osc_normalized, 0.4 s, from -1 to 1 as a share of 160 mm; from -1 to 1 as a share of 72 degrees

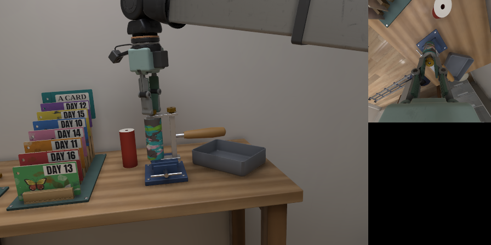R 706 641 174, 0 0 -100, 83 -56 0, 20. Camera 10 642 299, 97 -11 -24, -12 -99 -6

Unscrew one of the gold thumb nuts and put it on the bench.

[0.000, 0.000, 0.000, 0.000, 0.000, 0.265, 1.00]
